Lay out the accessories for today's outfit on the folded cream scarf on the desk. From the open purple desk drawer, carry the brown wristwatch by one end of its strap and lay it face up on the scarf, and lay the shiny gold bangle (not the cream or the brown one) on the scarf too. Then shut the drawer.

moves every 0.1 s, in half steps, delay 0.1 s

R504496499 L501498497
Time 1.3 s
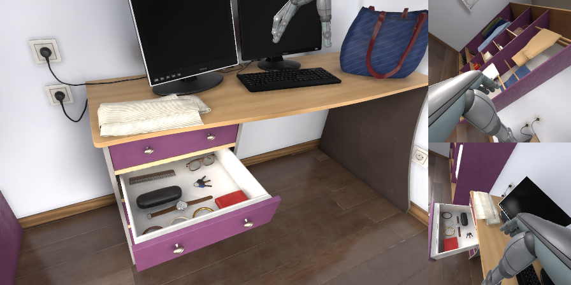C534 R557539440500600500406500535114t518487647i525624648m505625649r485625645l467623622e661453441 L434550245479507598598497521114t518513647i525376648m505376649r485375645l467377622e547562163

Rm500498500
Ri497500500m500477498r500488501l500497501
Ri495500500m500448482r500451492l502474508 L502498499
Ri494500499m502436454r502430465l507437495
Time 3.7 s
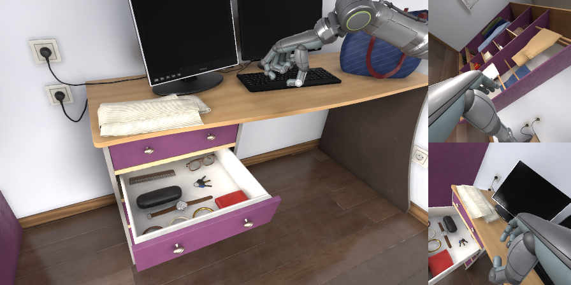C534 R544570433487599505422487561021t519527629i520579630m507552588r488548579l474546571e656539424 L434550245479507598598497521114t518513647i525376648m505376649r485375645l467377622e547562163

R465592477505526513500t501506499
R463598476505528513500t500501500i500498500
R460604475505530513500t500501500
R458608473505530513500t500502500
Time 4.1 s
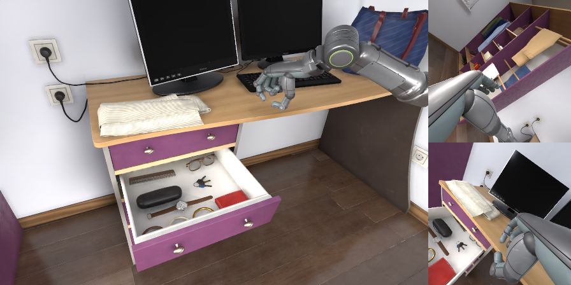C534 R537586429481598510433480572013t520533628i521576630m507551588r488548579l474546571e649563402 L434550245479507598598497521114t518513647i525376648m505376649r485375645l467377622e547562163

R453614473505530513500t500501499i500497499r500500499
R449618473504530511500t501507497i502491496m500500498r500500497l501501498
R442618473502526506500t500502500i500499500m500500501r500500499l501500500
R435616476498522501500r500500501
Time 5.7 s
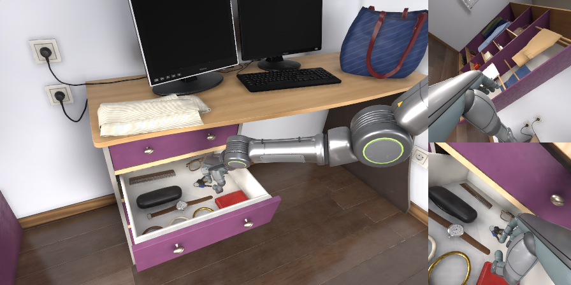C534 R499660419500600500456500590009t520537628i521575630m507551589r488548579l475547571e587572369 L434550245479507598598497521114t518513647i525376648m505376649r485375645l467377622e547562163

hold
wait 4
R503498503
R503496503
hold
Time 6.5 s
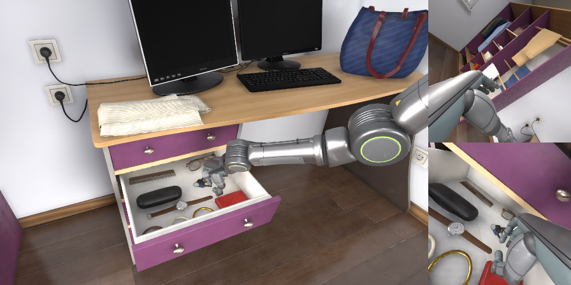C534 R499662419500600500456500590009t520537628i521575630m507551589r488548579l475547571e586572369 L434550245479507598598497521114t518513647i525376648m505376649r485375645l467377622e547562163

hold
hold
R490516495
R479532489
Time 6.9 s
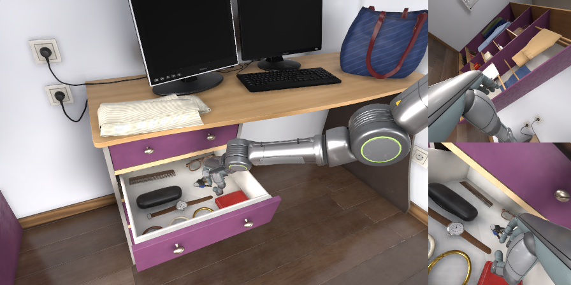C534 R499661419500600500456500590009t520537628i521575630m507551589r488548579l475547571e586572370 L434550245479507598598497521114t518513647i525376648m505376649r485375645l467377622e547562163

R473544487500498500500
R480546488
R490540495
R499532496
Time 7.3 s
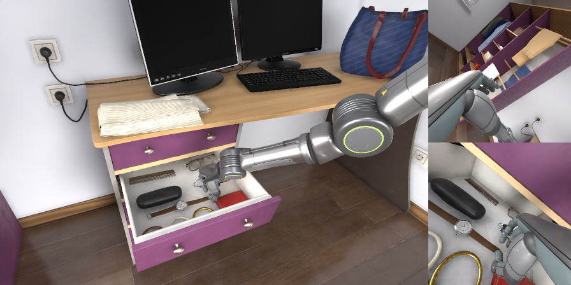C534 R495669417500600500455500589009t520537628i521575630m507551589r488548579l475547571e575567370 L434550245479507598598497521114t518513647i525376648m505376649r485375645l467377622e547562163

R503518497
hold
R506500498
hold
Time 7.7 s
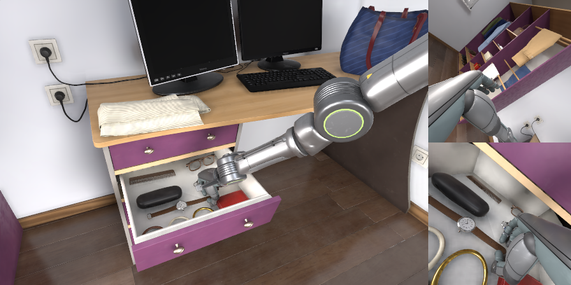C534 R494673417500600500455500589009t520537628i521575629m507551589r488548579l475547571e564558372 L434550245479507598598497521114t518513647i525376648m505376649r485375645l467377622e547562163

hold
hold
hold
Rt500504500i500497501
Rt500505500i500496501
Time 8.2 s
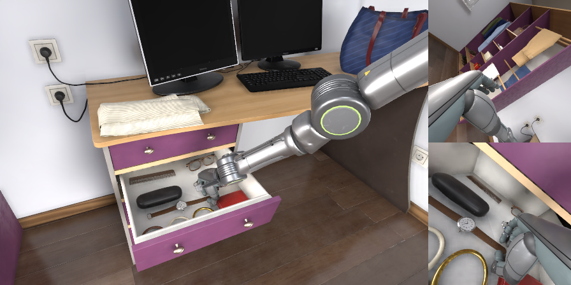C534 R494673417500600500455500589009t520537628i521575629m507551589r488548579l475547571e562557372 L434550245479507598598497521114t518513647i525376648m505376649r485375645l467377622e547562163

hold
Ri500496500
Rt500502500i500495500
Rt500498500i500499500m500501500
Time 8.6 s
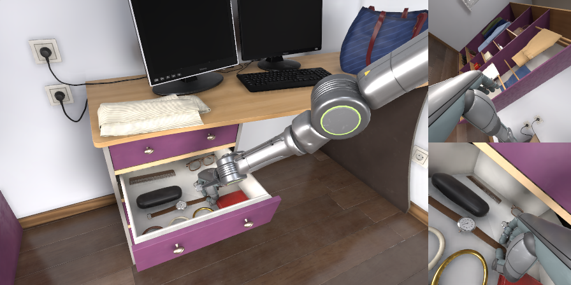C534 R494673417500600500455500589002t521541628i521571629m507551589r488548579l475547571e562557372 L434550245479507598598497521114t518513647i525376648m505376649r485375645l467377622e547562163

Rt501502498i501497499m500501498r500500498l500500499
Rt501504497i501496498m500500496r500500496l501500497
Rt500502498i500498499
Rt500503499i500497499m500500496r500500497l501500497
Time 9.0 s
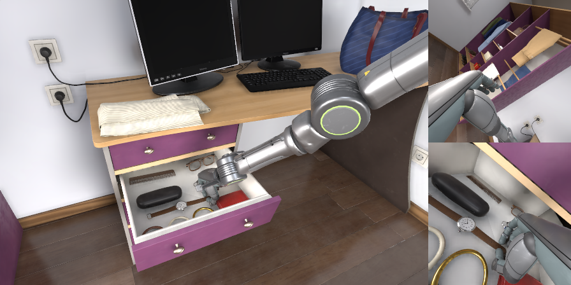C534 R495673417500600500455500589002t521541627i522570629m507552587r488548577l475547570e562557372 L434550245479507598598497521114t518513647i525376648m505376649r485375645l467377622e547562163

Rr500501497l500501498
Rl500501498
hold
hold
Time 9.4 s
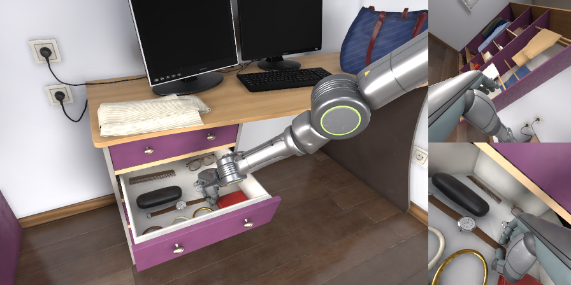C534 R494673417500600500455500589002t521541627i522570629m507552583r488549573l475548566e562557372 L434550245479507598598497521114t518513647i525376648m505376649r485375645l467377622e547562163

R504494500e521516498
R504484500e551538493
R504476500e565548492
R504470499
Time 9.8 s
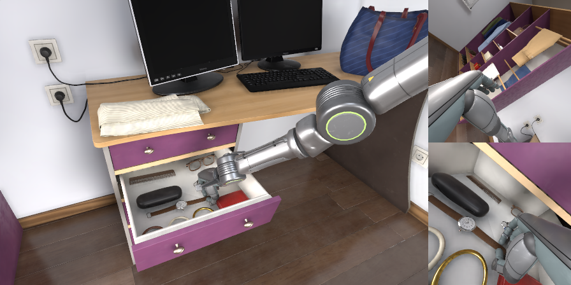C534 R495672417500600500455500589002t521541628i522570629m507552583r488549573l475548566e565560371 L434550245479507598598497521114t518513647i525376648m505376649r485375645l467377622e547562163

R503458497
R500444496503500501500
R498432494t500505498i501495498m500500498r500501499l500500499
R495418491503500503500m500500497r500501498
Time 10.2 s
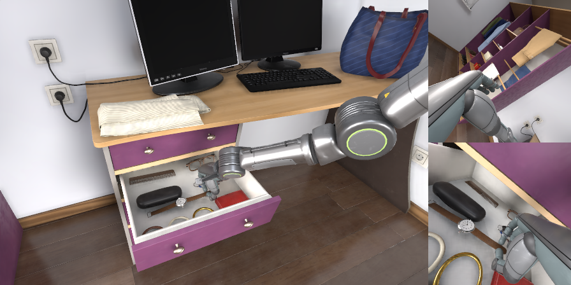C534 R494665417500600501455499590002t521541628i522570629m507552583r488549573l475548566e577568369 L434550245479507598598497521114t518513647i525376648m505376649r485375645l467377622e547562163

R492406490503500503500t500506498i501494498l500501498
R490392485506500504500t500506497i501493497m500501498r499501498
R485384478508500503500t500507497m500501498r499501498l500501498
R480376471510500505500t500508497i501492496m500501498r500501498
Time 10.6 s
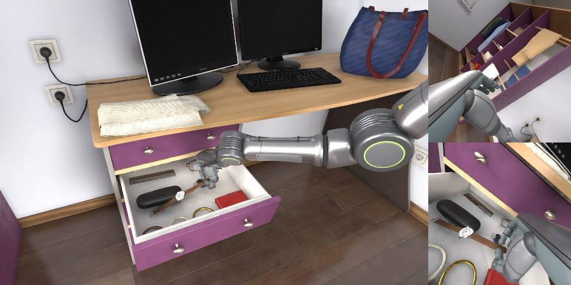C534 R493648415498600504456496589002t521541628i521570630m507553579r488550570l474549564e586573366 L434550245479507598598497521114t518513647i525376648m505376649r485375645l467377622e547562163

R479374467510500505500
R484372470510500505500t501509496i502491495m500500498r500501498l501500498
R492370473510500505500
R498366477510500505500m500500498r500501498l500501498
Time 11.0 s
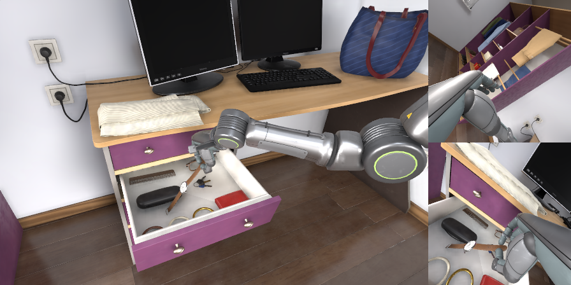C534 R489626409495599510456489589003t521541628i521570630m507553577r488551568l474549562e588575360 L434550245479507598598497521114t518513647i525376648m505376649r485375645l467377622e547562163

R502366482508500505500
R504366483508500505500
R505366485510500505500
R504364483510500505500
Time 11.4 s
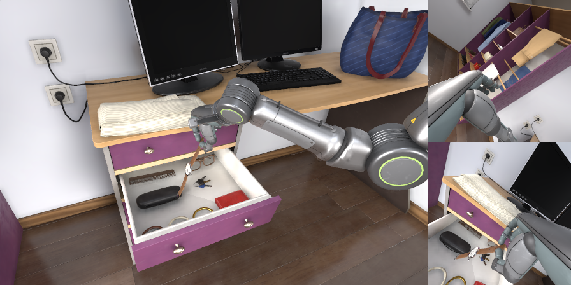C534 R490603406492598515456483588003t521541628i522570630m508553575r488551567l474550560e588576355 L434550245479507598598497521114t518513647i525376648m505376649r485375645l467377622e547562163

R504364483510500503500
R504364483508500503500
R505366485510500505500
R505366485510500505500
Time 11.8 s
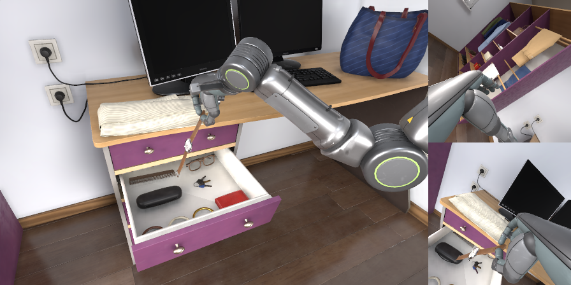C534 R490580403489597521456477587003t521541628i522570630m508553575r488551567l474550560e584574353 L434550245479507598598497521114t518513647i525376648m505376649r485375645l467377622e547562163

R504366483510502505500
R501364485510502503500
R496364489510500503500
R475376503508500503500
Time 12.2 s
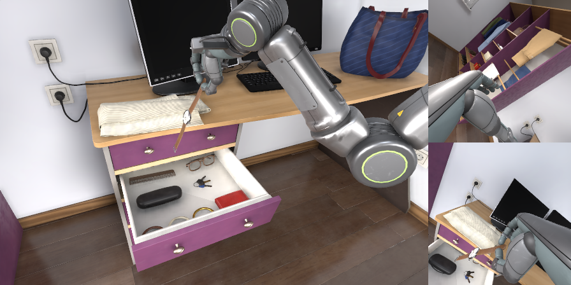C534 R491557401487595527457470585003t521541628i522570630m508553575r488551567l474550560e575570351 L434550245479507598598497521114t518513647i525376648m505376649r485375645l467377622e547562163

R447396518506500504500
R418428538505500502500
R397458550
R388482560
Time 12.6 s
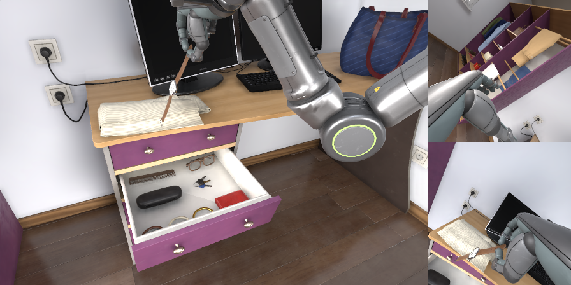C534 R481541404485594530458466584003t521541628i522570630m508553575r488551567l474550560e562561358 L434550245479507598598497521114t518513647i525376648m505376649r485375645l467377622e547562163

R384492562
R384498562
R384498562500498504500i502490494m500501499
R386498561
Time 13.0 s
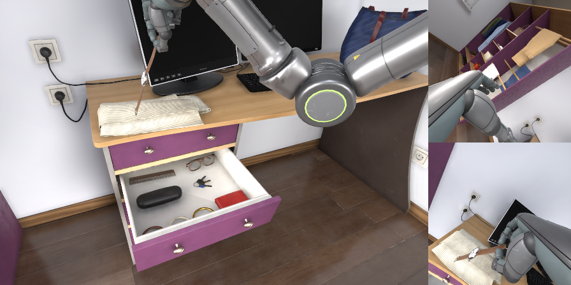C534 R460540415486594531457467584003t521541628i522570630m508553575r488551567l474550560e551548369 L434550245479507598598497521114t518513647i525376648m505376649r485375645l467377622e547562163

R390498560
R404498552
R426498541
R453500527
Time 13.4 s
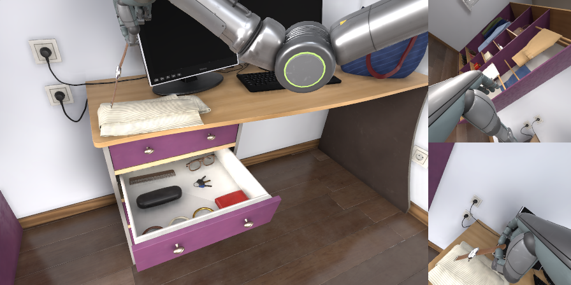C534 R441539425486594530457467584003t521541628i522570630m507554575r488551567l474550560e541534376 L434550245479507598598497521114t518513647i525376648m505376649r485375645l467377622e547562163

R477500513501498502500
hold
hold
hold
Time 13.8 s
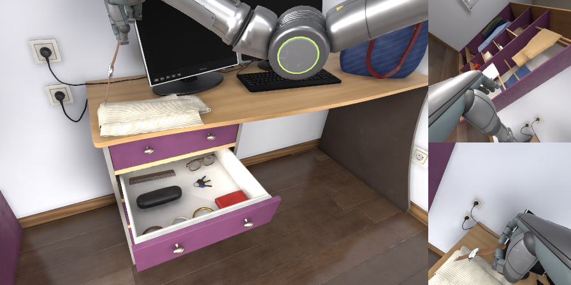C534 R437540427485594530457466584003t521541628i522570630m507554575r488551567l474550560e538528377 L434550245479507598598497521114t518513647i525376648m505376649r485375645l467377622e547562163

R514516509501500502500
R526534518
R540558532498500501500
R551570543496500500500
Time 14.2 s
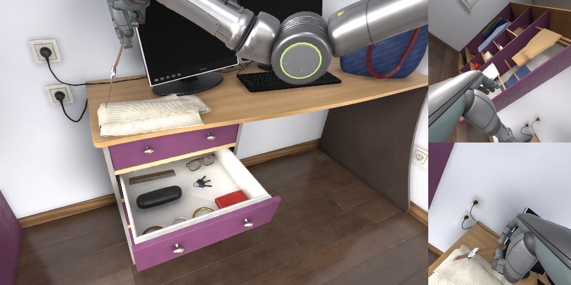C534 R439543429485594531457466583003t521541628i522570630m507554575r488551567l474550560e539530378 L434550245479507598598497521114t518513647i525376648m505376649r485375645l467377622e547562163

R558572555492500497500
R559570565487500494500
R556566573484500491500
R552568574481500490500
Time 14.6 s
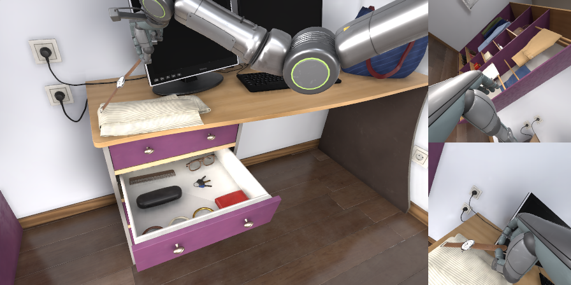C534 R448556438487596526456471585003t521541628i522570630m507554575r488551567l474550560e548538384 L434550245479507598598497521114t518513647i525376648m505376649r485375645l467377622e547562163

R549576571479500489500
R543580567477500490500
R537584557477500490500
R531584546479500489500
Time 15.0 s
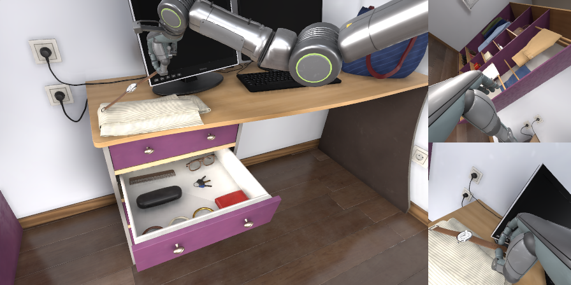C534 R456570449494599513455486588003t521541628i522570630m507554575r488551567l474550560e554537394 L434550245479507598598497521114t518513647i525376648m505376649r485375645l467377622e547562163

R526582533481500490500
R520578524484500493500
R515570516490500495500
R511562511
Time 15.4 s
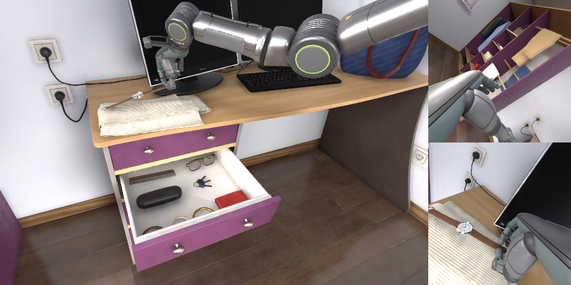C534 R460585455499600502454498589003t521541628i522570630m507554575r488551567l474550560e554534398 L434550245479507598598497521114t518513647i525376648m505376649r485375645l467377622e547562163

R508548505
R507538502
R504522500t500508497
R504510499
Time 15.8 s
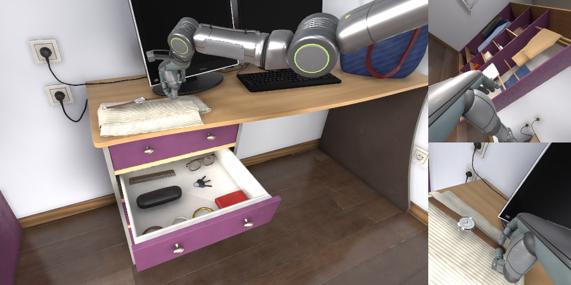C534 R461593456500600500454500589002t521542628i522569630m507554575r488551567l474550560e553533398 L434550245479507598598497521114t518513647i525376648m505376649r485375645l467377622e547562163

hold
hold
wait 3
R506496498
hold
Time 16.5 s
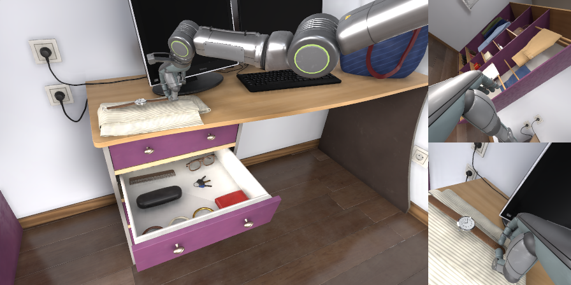C534 R461594456500600501454500589002t521541629i522569629m507554575r488551567l474550560e553534398 L434550245479507598598497521114t518513647i525376648m505376649r485375645l467377622e547562163

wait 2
R502498499t501506497i501493496
Rt500502499i500498499
Rt500499500i500501500
hold
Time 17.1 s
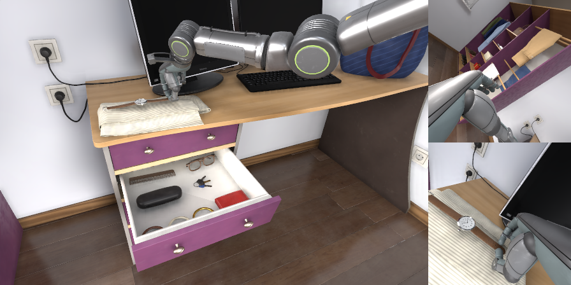C534 R461594456500600501454500589003t521541629i522569629m507554575r488551567l474550560e554534398 L434550245479507598598497521114t518513647i525376648m505376649r485375645l467377622e547562163

Rt500498500i500502500
hold
Rt500497500i500503500
Rt500496500i499504500m500498505r500500503l500499502
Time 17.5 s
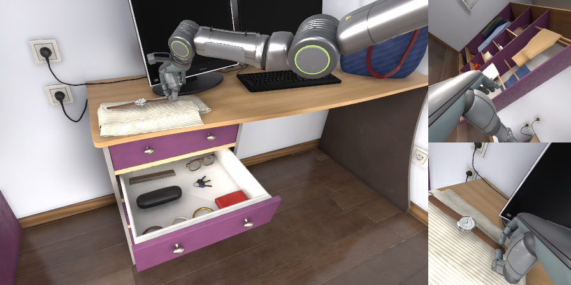C534 R461594456500600501454500589005t521539629i522571629m507554575r488551567l474550560e554534398 L434550245479507598598497521114t518513647i525376648m505376649r485375645l467377622e547562163

Rt500497500m500499507r500497507l501497506
Rm500500507r500498504l501498504
Rm500500507r500498507l501498506
Rm500499506r500499506l501499505
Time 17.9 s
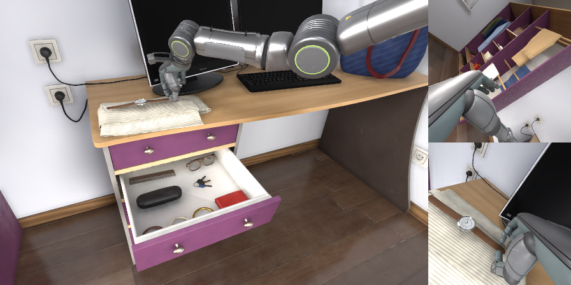C534 R461594456500600501454500589010t521536628i521575629m507553582r488549572l474547565e554534398 L434550245479507598598497521114t518513647i525376648m505376649r485375645l467377622e547562163

Rm500500503
Rm500500502
Rm500500502l500500501
hold
R504494499t500499499i499502500
R505474496t500498499i499503500
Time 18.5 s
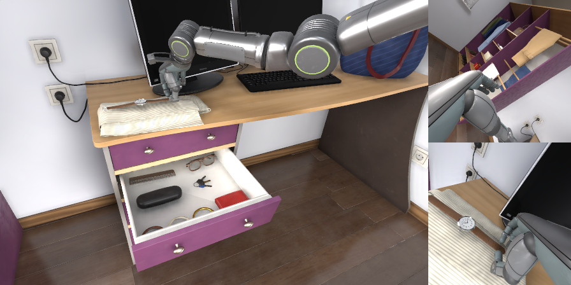C534 R461594456500600501454500589010t521536628i521575629m508552588r488548578l475546570e554534398 L434550245479507598598497521114t518513647i525376648m505376649r485375645l467377622e547562163

R507452491498500501500t500501500i500499500
R518440474497500503500i500498500
R528442455495502508500i500498500
R540454437494502511500
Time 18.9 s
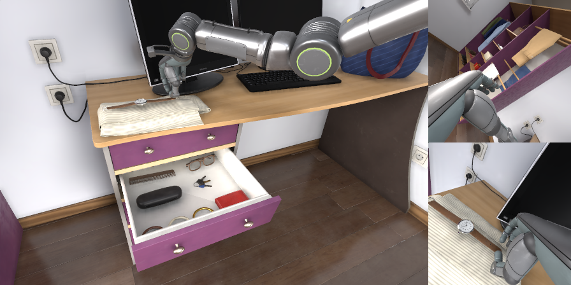C534 R462588454499600500454500589010t521536628i521576630m508552588r488548578l475546571e556536398 L434550245479507598598497521114t518513647i525376648m505376649r485375645l467377622e547562163

R547468422492502514500
R555482408491502516500
R560490395489502517500
R566494387488504520500
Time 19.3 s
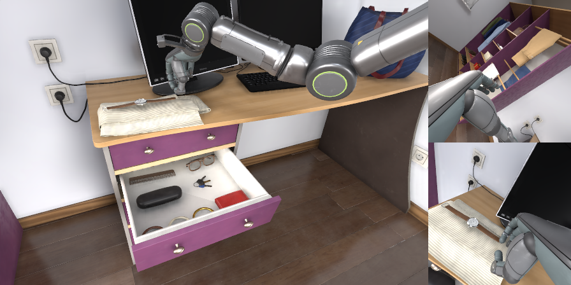C534 R469582441491600497455499589009t521537628i521575630m508552588r488548578l475546571e567548396 L434550245479507598598497521114t518513647i525376648m505376649r485375645l467377622e547562163

R569500383486504520500
R571514383486504520500
R565538391488502520500
R559566402489502517500
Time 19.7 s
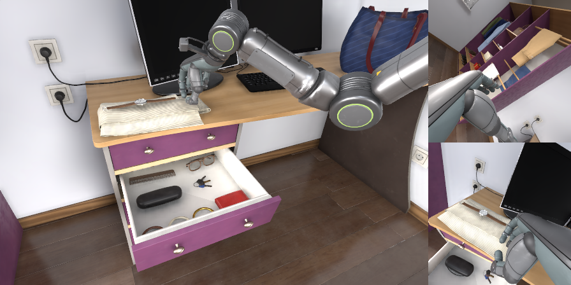C534 R479581421479597491458499591009t521537628i521575630m508552588r488548578l475546571e581563387 L434550245479507598598497521114t518513647i525376648m505376649r485375645l467377622e547562163

R545594423491502514500
R532614445
R519628467
R512634482499500503500
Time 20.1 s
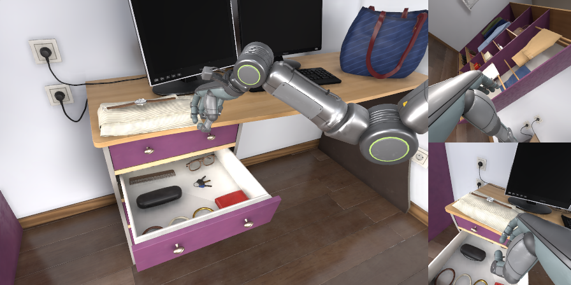C534 R487595407470594487459500591009t521537628i521575630m508552588r488548578l475546571e594574371 L434550245479507598598497521114t518513647i525376648m505376649r485375645l467377622e547562163

R509636490
R509636495
R507634495
R505634496
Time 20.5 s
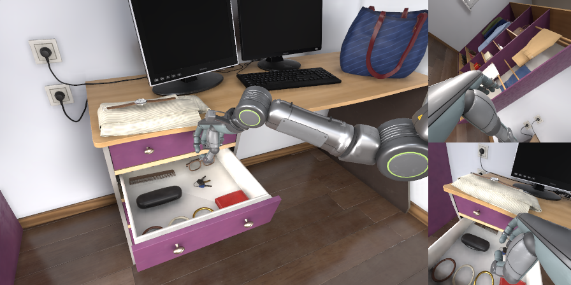C534 R489619404469594486459500591009t521537628i521575630m508552588r488548578l475546571e600578364 L434550245479507598598497521114t518513647i525376648m505376649r485375645l467377622e547562163

R503630497
R503626497
R504618499
R504612499
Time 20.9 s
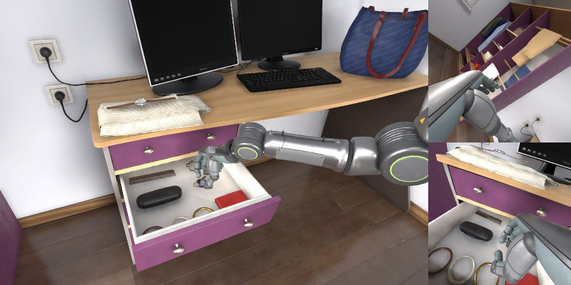C534 R489642403469594486459500591009t521537628i521575630m508552588r488548578l475546571e599578362 L434550245479507598598497521114t518513647i525376648m505376649r485375645l467377622e547562163

R503594501
R503570501
R501540502500500500500
R503518501
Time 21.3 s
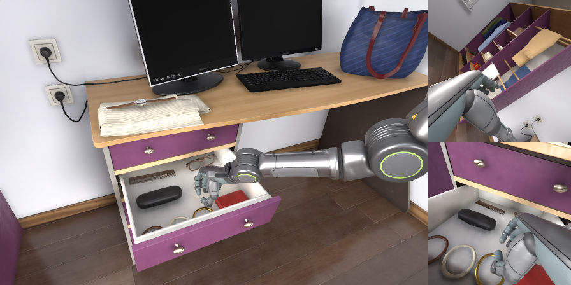C534 R489660403469594486459500591009t521537628i521575630m508552588r488548578l475546571e593576362 L434550245479507598598497521114t518513647i525376648m505376649r485375645l467377622e547562163

hold
hold
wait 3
R501498502
R500500504
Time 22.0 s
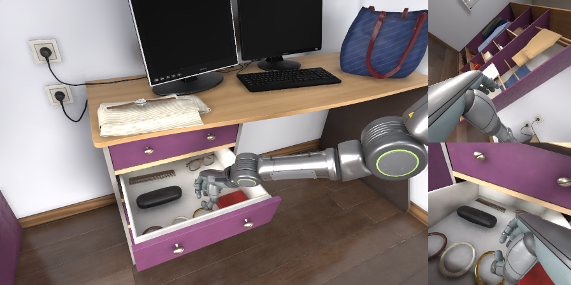C534 R489662403469594486459500591009t521537628i521575630m508552588r488548578l475546571e592576363 L434550245479507598598497521114t518513647i525376648m505376649r485375645l467377622e547562163

hold
hold
hold
hold
R502514499
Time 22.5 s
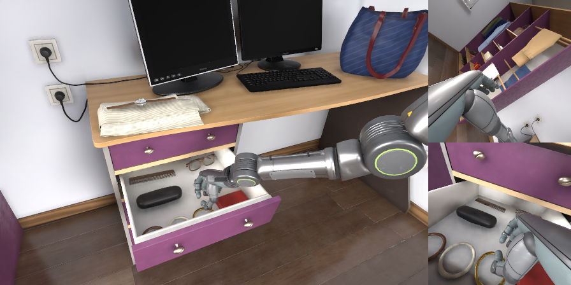C534 R489662403469594486459500591009t521537628i521575630m508552588r488548578l475546571e591575363 L434550245479507598598497521114t518513647i525376648m505376649r485375645l467377622e547562163

R502530499
R502542499
R500542500
R503536501
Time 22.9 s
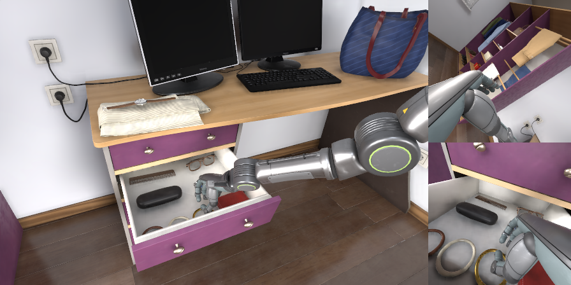C534 R489668403469594486459500591009t521537628i521575630m508552588r488548578l475546571e588574364 L434550245479507598598497521114t518513647i525376648m505376649r485375645l467377622e547562163

R503528501
R504518500
hold
hold
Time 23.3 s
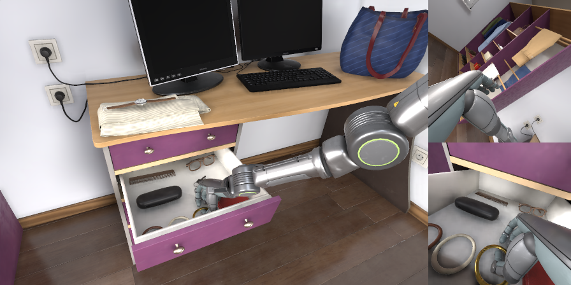C534 R489673403469594486458500591009t521537628i521575630m508552588r488548578l475546571e582571365 L434550245479507598598497521114t518513647i525376648m505376649r485375645l467377622e547562163

Ri500498500
Rt500503500i501495500
hold
Rt500503500i501495500
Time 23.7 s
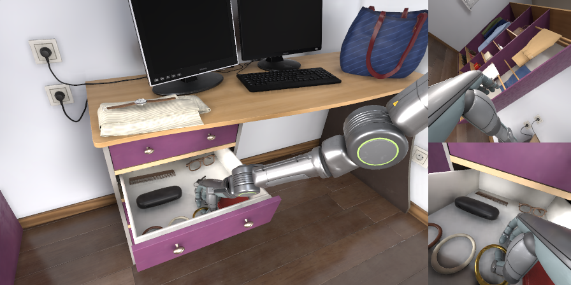C534 R489673403469594486458500591006t521538628i521572630m508552588r488548578l475546571e581571365 L434550245479507598598497521114t518513647i525376648m505376649r485375645l467377622e547562163

Rt499502500i500495500
Rt499502500i500495500
Rt499503500i500495500
Rt500504500i501495500
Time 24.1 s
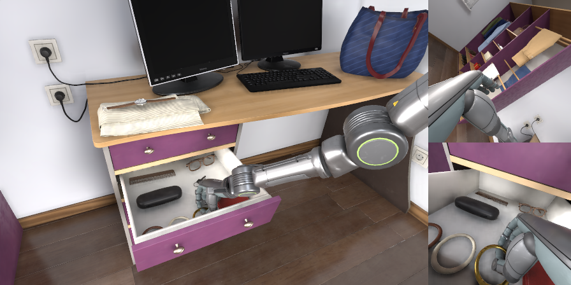C534 R489673403469594486458500591000t521541628i522567630m508552588r488548578l475546571e581571365 L434550245479507598598497521114t518513647i525376648m505376649r485375645l467377622e547562163

Rt500504500i501495500
Rt500499500i500499499
Rt500503498i500497497m500500499r500500499l500500499
Rt500504498i500495497m500500498r500500498
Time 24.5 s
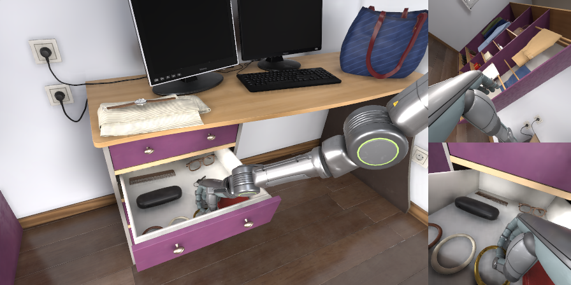C534 R489673403469594486459500591000t521543628i522564630m508552588r488548578l475546571e581571365 L434550245479507598598497521114t518513647i525376648m505376649r485375645l467377622e547562163

Ri501496499m500500497l500501498
Rr500500498
Rt501505498i501496498
Rm500500499l501500499
